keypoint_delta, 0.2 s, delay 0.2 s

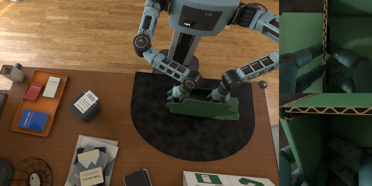R 175 951 299, -27 95 -15, 95 25 -17, 9, tips 19 -16 130, 19 9 126, -19 9 128, -19 -16 132. L 400 950 272, -4 96 -27, -99 -1 14, 0, tips 19 5 130, 19 -7 130, -19 -8 126, -19 6 127. Base. Camera 980, -2 94 34, 100 2 0

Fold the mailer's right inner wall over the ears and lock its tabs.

R479494524540493432533481434t500501500i500499500m500498499r500500500 L499501500502500500502500500t499477486i500537470m500514493r500486492 B500500500
